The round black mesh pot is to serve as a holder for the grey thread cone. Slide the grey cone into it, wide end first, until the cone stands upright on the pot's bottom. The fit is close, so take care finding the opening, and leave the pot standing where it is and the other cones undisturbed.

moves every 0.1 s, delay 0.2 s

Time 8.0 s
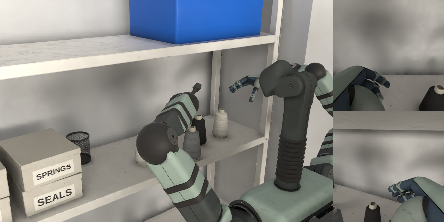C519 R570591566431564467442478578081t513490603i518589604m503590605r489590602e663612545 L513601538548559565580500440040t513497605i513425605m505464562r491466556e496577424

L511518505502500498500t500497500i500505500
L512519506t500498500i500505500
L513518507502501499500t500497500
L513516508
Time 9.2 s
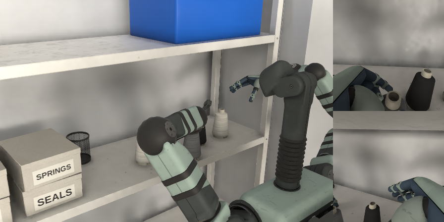C519 R570591566431564467442478578081t513490603i518589604m503590605r489590602e663612545 L524616546550556566580500440023t513486604i513436605m505464563r492466556e495579436

L500500499t500494500i500505500
Li500505500
Lt500495500i500505500
Lt500496500i500505500
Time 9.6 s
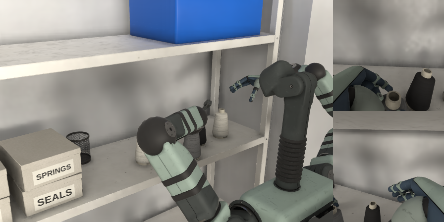C519 R570591566431564467442478578081t513490603i518589604m503590605r489590602e663612545 L524616546550556566580500440020t512483604i513437605m505464563r491466556e495579436

Lt500496500i500505500
Lt500496500i500505500
Lt500496500i499500500
Lt500496500i500499500
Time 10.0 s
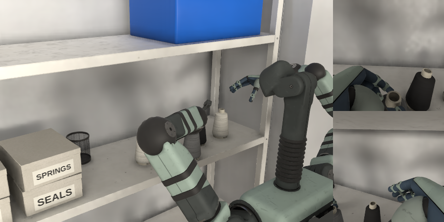C519 R570591566431564467442478578081t513490603i518589604m503590605r489590602e663612545 L524616546550556566580500440013t513478605i513442606m505464563r491466556e495579436

Lt500496500
Lt500496500
Lt500496500
Lt500495500
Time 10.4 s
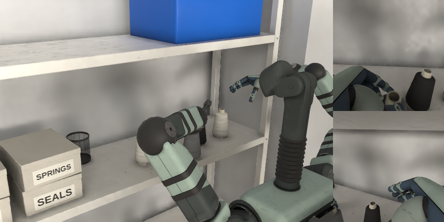C519 R570591566431564467442478578081t513490603i518589604m503590605r489590602e663612545 L524616546550556566580500440009t513473605i513441606m505464563r491466556e495579436

Lt500497499i500505499m500500499r500500499
Lt501494498i501510498m500500498r500500498
Lt501492497i501512497m500500497r500500497
Lt501491497
Lm500500497r500500498
Lr500500498
Lm500500497r500500498
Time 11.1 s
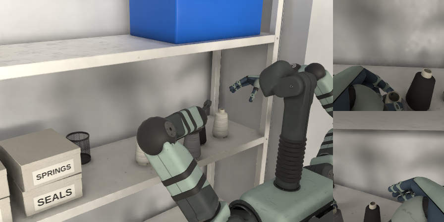C519 R570591566431564467442478578081t513490603i518589604m503590605r489590602e663612545 L524616546550556566580500440006t513472604i513443605m505464560r491466553e495579436

hold
L500498498m500500497r500500498
L498492499
L495485501500499500500
L488479505500497500500t501490497m500499498r500499498
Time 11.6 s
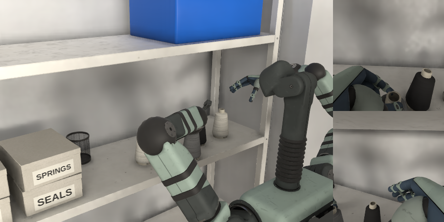C519 R570591566431564467442478578081t513490603i518589604m503590605r489590602e663612545 L524616546550556566580500440006t513472604i513443605m505463556r491466551e495579436

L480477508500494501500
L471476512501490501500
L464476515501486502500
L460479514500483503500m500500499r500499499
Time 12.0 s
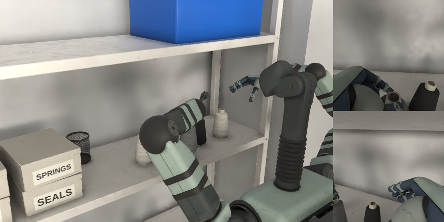C519 R570591566431564467442478578081t513490603i518589604m503590605r489590602e663612545 L519608548547557568582500443006t512472604i512443605m505463554r491465548e497577436

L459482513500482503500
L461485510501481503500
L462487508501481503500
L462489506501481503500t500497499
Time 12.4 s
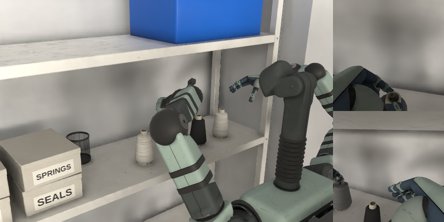C519 R570591566431564467442478578081t513490603i518589604m503590605r489590602e663612545 L502600555529558577593503463006t512472604i512443605m505463553r491464547e503575442

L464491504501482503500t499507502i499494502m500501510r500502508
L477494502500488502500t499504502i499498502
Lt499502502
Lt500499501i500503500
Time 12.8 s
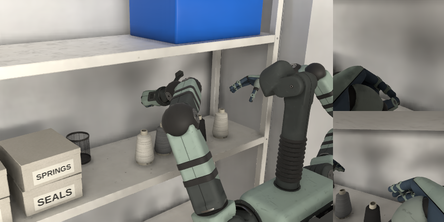C519 R570591566431564467442478578081t513490603i518589604m503590605r489590602e663612545 L485595558505558582599507489000t513464602i514450604m505463554r491465549e510575450

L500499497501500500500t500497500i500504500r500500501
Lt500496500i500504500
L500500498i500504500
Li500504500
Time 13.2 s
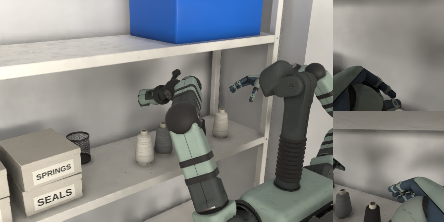C519 R570591566431564467442478578081t513490603i518589604m503590605r489590602e663612545 L483595559501558581600507493000t512466604i513450605m505464562r491466555e511575452

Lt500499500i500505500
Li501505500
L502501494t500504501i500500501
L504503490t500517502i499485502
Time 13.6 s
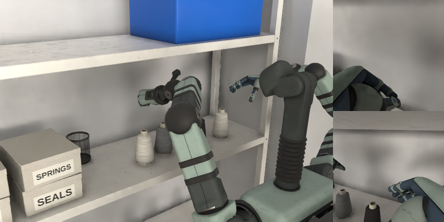C519 R570591566431564467442478578081t513490603i518589604m503590605r489590602e663612545 L483595559501557582600507493000t512464605i513454606m505464562r491466555e511575452

L506504488500501499500t500528500i499473500
L506505488t500527499i499473499
L506505488501501499500
L506505488501502498500i500492498
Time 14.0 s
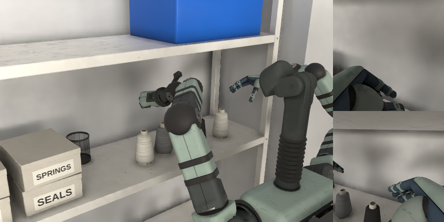C519 R570591566431564467442478578081t513490603i518589604m503590605r489590602e663612545 L485596556502558582600506493013t512479607i513442608m505464562r491466555e510574449

L507505488
L506505488500501498500
L506506488500501498500
L506506488500502498500
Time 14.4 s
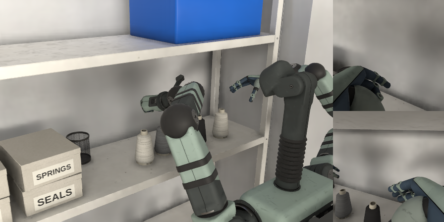C519 R570591566431564467442478578081t513490603i518589604m503590605r489590602e663612545 L487598553505557582599505491038t512496605i513426606m505464562r491466555e508573445

L507506488
L507506489500501499500
L507506489500501499500
L507507489501501498500e491503495
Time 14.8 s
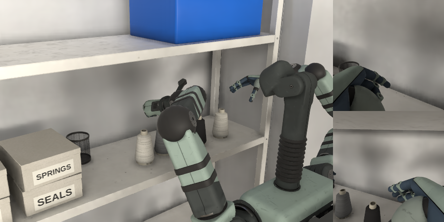C519 R570591566431564467442478578081t513490603i518589604m503590605r489590602e663612545 L491601548508556582599502489040t512496605i513425605m505464562r491466555e507573440

L507508490e489505497
L506508492500501499500e490505499
L506508495e493504502
L506508499e495504506
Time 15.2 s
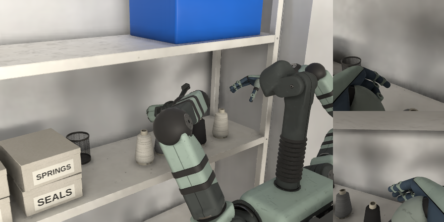C519 R570591566431564467442478578081t513490603i518589604m503590605r489590602e663612545 L494604544510556583599500488040t512496605i513425605m505464562r491466555e504574438

L504506501e497503506
hold
hold
L500500498
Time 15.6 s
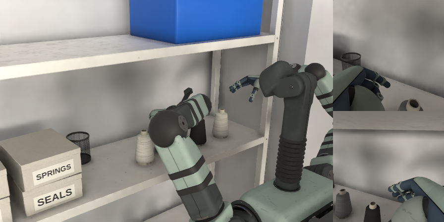C519 R570591566431564467442478578081t513490603i518589604m503590605r489590602e663612545 L496608544511556582599500487040t512496605i513425605m505464562r491466555e502575439

Li500501500
L500502501t501497500i500504500
L501506506t500494500i500505500
L502509512500501500500t500491500i500505500
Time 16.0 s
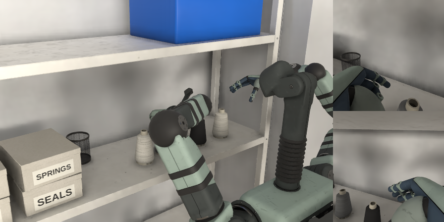C519 R570591566431564467442478578081t513490603i518589604m503590605r489590602e663612545 L496608544511556582599500487040t512496605i513425605m505464562r491466555e502575439

L502512515t500497500i500505500
L502512516t500498500i500505500
L503511515t500498500
L503509512t500494499i500507499
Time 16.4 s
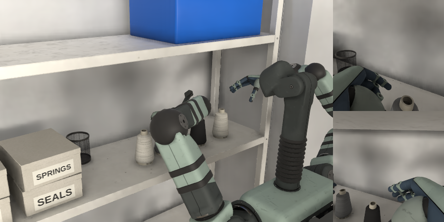C519 R570591566431564467442478578081t513490603i518589604m503590605r489590602e663612545 L497611548511556582599500486030t512490605i513430605m505464562r491466555e502576444

L501507508t500501500i500501500
L500504504t500499500i500499500
hold
L500499498
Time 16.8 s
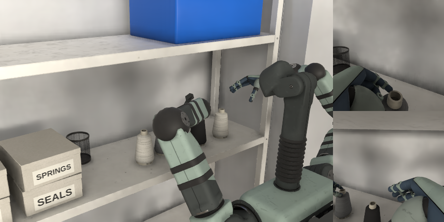C519 R570591566431564467442478578081t513490603i518589604m503590605r489590602e663612545 L498616555511556582599500486023t513486604i513437605m505464562r491466555e504578451

hold
Lt500499500
Lt500496500i500504500
Lt500495500i500505500
Lt500495500
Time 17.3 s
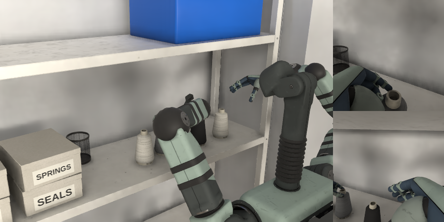C519 R570591566431564467442478578081t513490603i518589604m503590605r489590602e663612545 L498616556511556582599500486025t513486605i513435605m505464562r491466555e504578451

Lt500495500i500504500
Lt500496500i500504500
Lt500496500i500504500
Lt500495500i500499500
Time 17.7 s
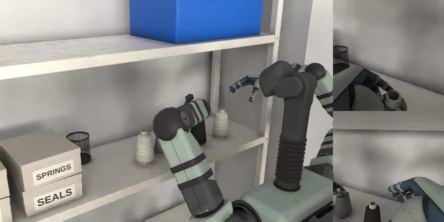C519 R570591566431564467442478578081t513490603i518589604m503590605r489590602e663612545 L498616556511556582599500486016t513481605i513440605m505464562r491466555e504578451

Lt500495500
Lt500495500
Lt500495500
Lt500495500
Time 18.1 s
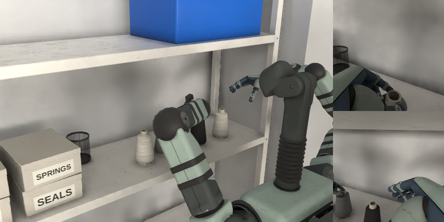C519 R570591566431564467442478578081t513490603i518589604m503590605r489590602e663612545 L498616556511556582599500486011t513475605i513440605m505464562r491466555e504578451

Lt500495500
Lt500498499i500502500
Lt500495498i500506499m500500499r500500499
Lt500492497i501510498m500500497r500500497
hold
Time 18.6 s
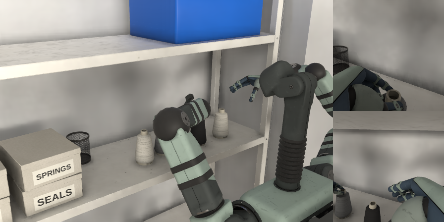C519 R570591566431564467442478578081t513490603i518589604m503590605r489590602e663612545 L498616556511556582599500486007t513471605i513439605m505464562r491466555e504578451

Lt501491497m500500497
Lm500500497r500500498
Lr500500498
Lm500500497r500500498
hold
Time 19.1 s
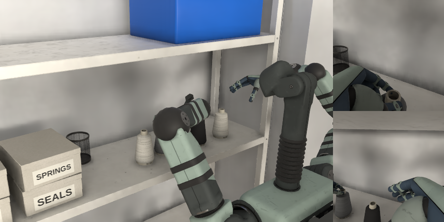C519 R570591566431564467442478578081t513490603i518589604m503590605r489590602e663612545 L498616556511556582599500486005t513470604i513441605m505464558r491466552e504578451

L499494498m500500498r500499498
L497488499m500500498
L491480500500498500500
L485474502500495501500m500499498r500499498
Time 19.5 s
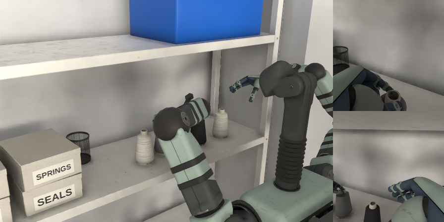C519 R570591566431564467442478578081t513490603i518589604m503590605r489590602e663612545 L498615556511556582599500486005t513470604i513441605m505464555r491465549e504578451

L476473504500491503500
L467473505500487504500
L462476504500484504500
L459479501500483504500
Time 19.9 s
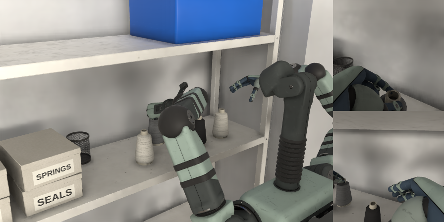C519 R570591566431564467442478578081t513490603i518589604m503590605r489590602e663612545 L489605558502557582600502496006t513470604i513441605m505463553r491464547e507577452

L458481497500482504500
L458483494500482504500
L458485490500482505500
L457486486500483505500
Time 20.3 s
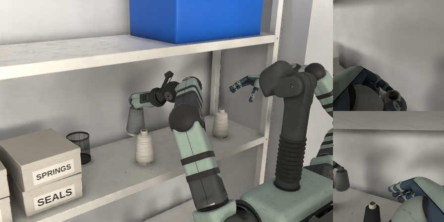C519 R570591566431564467442478578081t513490603i518589604m503590605r489590602e663612545 L471596558479557580598507521006t513470604i513441605m505463553r491464547e513578461

L456488482500486504500
L455490480500489503500
L455492478500493502500
L456493478
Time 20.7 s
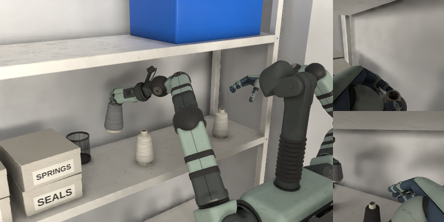C519 R570591566431564467442478578081t513490603i518589604m503590605r489590602e663612545 L452592552459556572590513542006t513470604i513441605m505463553r491464547e516583469

L461494479
L468495483
L475497487
L480497490
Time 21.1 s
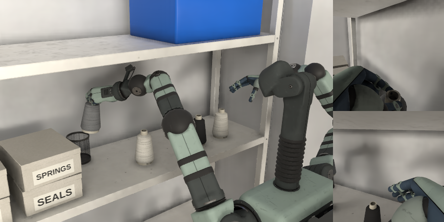C519 R570591566431564467442478578081t513490603i518589604m503590605r489590602e663612545 L434589544455555570588514545006t513470604i513441605m505463553r491464547e509584467

L485498491
L488498492
L493498494
L497499496
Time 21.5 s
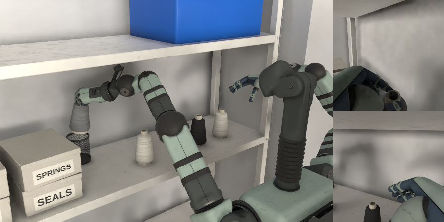C519 R570591566431564467442478578081t513490603i518589604m503590605r489590602e663612545 L426588541455555570588514545006t513470604i513441605m505463553r491464547e505585466

hold
hold
hold
L500501497
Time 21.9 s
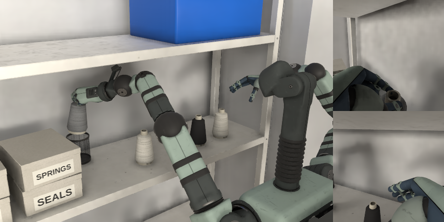C519 R570591566431564467442478578081t513490603i518589604m503590605r489590602e663612545 L425588540455555570588514545006t513470604i513441605m505463553r491464547e504586466

L499503497
L499504496
L498504496
L498503497
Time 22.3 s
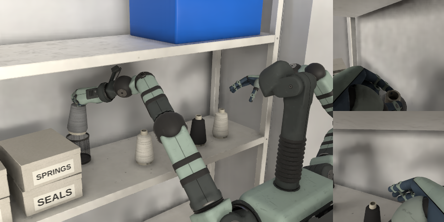C519 R570591566431564467442478578081t513490603i518589604m503590605r489590602e663612545 L425589540455555570588514545006t513470604i513441605m505463553r491464547e503586465

L499504497
L500504497
L501503498
L502502498
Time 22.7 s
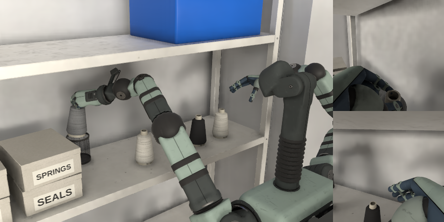C519 R570591566431564467442478578081t513490603i518589604m503590605r489590602e663612545 L424591540455555570588514545006t513470604i513441605m505463553r491464547e502586464

L503503498
L503503498
L502503498
L501503497
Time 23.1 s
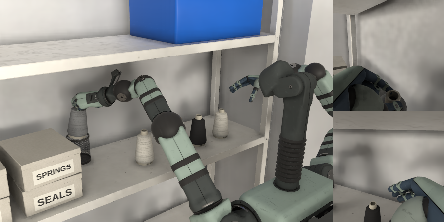C519 R570591566431564467442478578081t513490603i518589604m503590605r489590602e663612545 L425593540455555570588514545006t513470604i513441605m505463553r491464547e502585463

L499503497
L498502497
hold
L500500498
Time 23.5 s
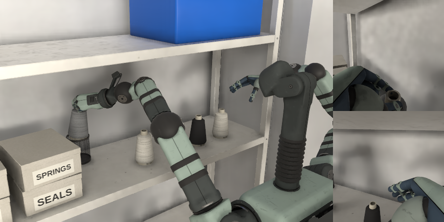C519 R570591566431564467442478578081t513490603i518589604m503590605r489590602e663612545 L425594540455555570588514545006t513470604i513441605m505463553r491464547e502585462

Lt501493498i501509498
hold
L500503497
L499508497501500499500
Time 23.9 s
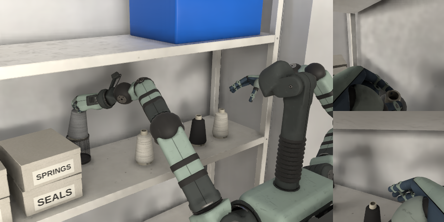C519 R570591566431564467442478578081t513490603i518589604m503590605r489590602e663612545 L425594540455555570588514545006t513470604i513441605m505463553r491464547e501585462

L498513496502500497500
L496518495502500495500
L495521495502500495500
L494523495503500495500
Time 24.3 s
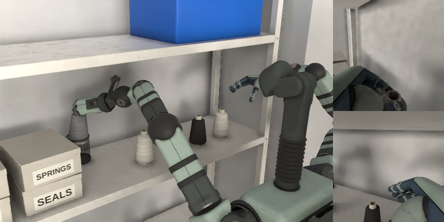C519 R570591566431564467442478578081t513490603i518589604m503590605r489590602e663612545 L424599540457555571588511546006t513471604i513441605m505463553r491464547e500585461

L495522495503500495500
L496522495502500496500
L499520496
L500517498
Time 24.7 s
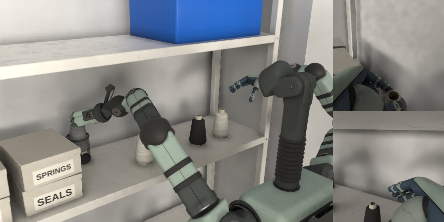C519 R570591566431564467442478578081t513490603i518589604m503590605r489590602e663612545 L422607539460556573589503546006t513471604i513441605m505463553r491464547e495587458

L500512498
L500508498
hold
hold
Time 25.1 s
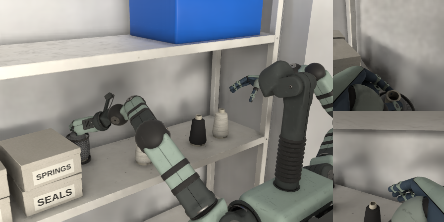C519 R570591566431564467442478578081t513490603i518589604m503590605r489590602e663612545 L422615538461556573589502546006t513471604i513441605m505463553r491464547e492588457

Lt500493498i501508499
Lt500497499i501503499
L500499498t500501500i500499500
L501498497
L503495493t500501500
L506491487t500501500i500499500
